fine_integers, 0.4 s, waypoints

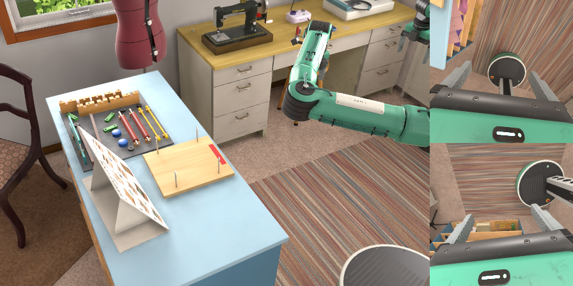R 439 -282 392, -1 0 -100, -100 9 1, 110. L 582 186 379, 0 0 -100, 0 -100 0, 110. Base. Camera -252 1366 1267, 58 -49 -65, -64 -77 0
43891,-28159,39160,21175,-23126,-55,11000,58221,18569,37894,-31409,-2,31,11000,0,0,0

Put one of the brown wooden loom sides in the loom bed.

43900,-28192,39144,21176,-23126,-56,11000,58231,18531,37891,-31411,-1,20,11000,7839,-8278,1899
